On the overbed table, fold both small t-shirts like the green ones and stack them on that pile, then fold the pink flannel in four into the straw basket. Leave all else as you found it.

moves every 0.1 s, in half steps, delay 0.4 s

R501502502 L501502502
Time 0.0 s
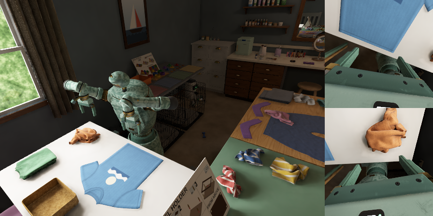C530 R351684562500600501410500544110e304644613 L442689505500600500410500543110e508652529

hold
R502502499499502498500
R503502495498506494500
R503502491497508490500e497500505
R506504487498512486500e496500508
R509502482497516484500e496502506
R509502476496520480500e493508504
R510500472496526474500e492508507
R511500467497530470500e488510510
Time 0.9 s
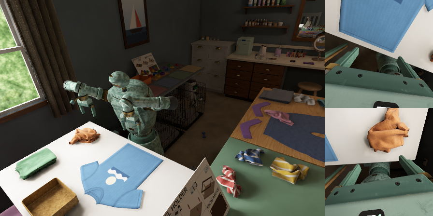C530 R352684560507600499413506549110e303645614 L442689505500600500410500543110e508652529

R511494463495534464500e487512513
R511490456495540459500e487512513
R506484448496546455500e486514515
R501476439497552451500e487516511
R493468433499558444500e485518513
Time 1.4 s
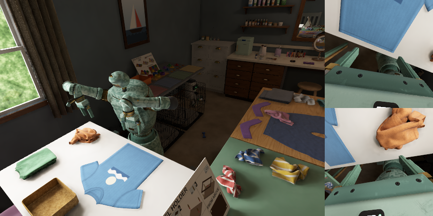C530 R355684552530595491432528568110e300648615 L442689505500600500410500543110e508652529

R480460425501562439500e484520516
R464452419501568432500e483522518
R445444413503572425500e483522520
R419440411503576419500e482524523
R390440411506580414500e483524524
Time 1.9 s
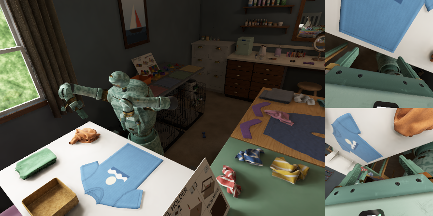C530 R354676535560573467491547588110e296653619 L442689505500600500410500543110e508652529

R361440419506582408500e483526524
R353440434509578396500e484528522
R379430457511564383500e489520518
R418422480512546374500
R443420493511532370500
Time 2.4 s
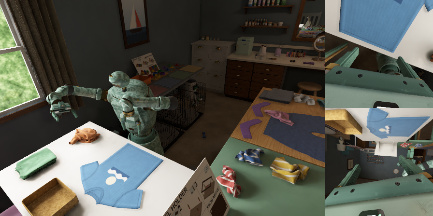C530 R329661511559528424575515564110e292659624 L442689505500600500410500543110e508652529

R446428501512522368500
R439444505512518366500
R431460507510516362500
R430480510510512362500
R430498512510510362500e494508513
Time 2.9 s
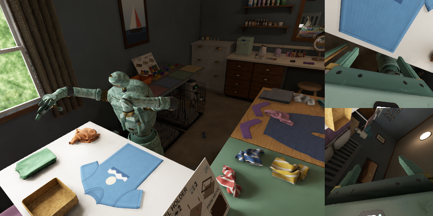C530 R306642505529487405555421528110e290663628 L442688505500600500410500543110e508652529

R433514515510510362500e496504514
R440528517509512365500e497504509
R449544518510512367500e497504509
R461554521509512371500e497508509
R473562526510514375500e497506509
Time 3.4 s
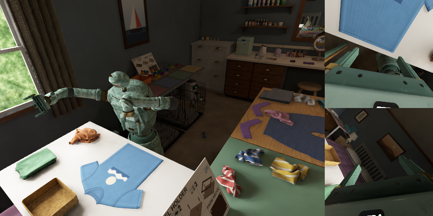C530 R287637508494482402441421518110e288667631 L442689505500600500410500543110e508652529

R486568528512518381500
R493572525517522390500
R499568509528526417500
R505558488540522454500e514482445
R515552476545514477500e520482424
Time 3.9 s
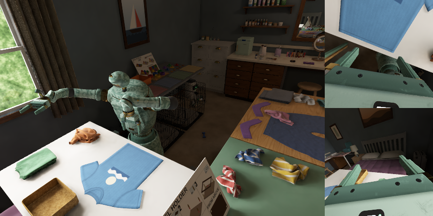C530 R277651514475512404406521527110e287669635 L442689505500600500410500543110e508652529

R525550479548508487500e526478422
R532544488546504492500e528478430
R538540494544502492500e531482431
R541536497542498493500e532484437
R544530501539494496500e532486443
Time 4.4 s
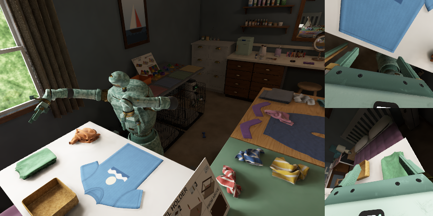C530 R280667511472554421430545555110e291665621 L442689505500600500410500543110e508652529

R544524505535494497500e532484450
R542522507533492498500e532488454
R540520506529490499500e530490457
R535520505527490500500e530494461
R532524502524490503500e528494464
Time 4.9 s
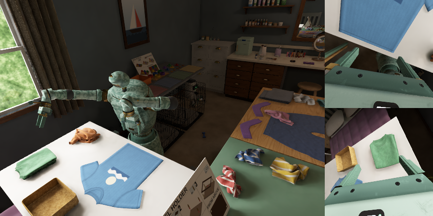C530 R292676511478582447430524567110e298662606 L442689505500600500410500543110e508652529

R529532499523488505500e526500464
R524538496521486506500
R518538496519488507500
R510528497513492506500
R508516499508496504500
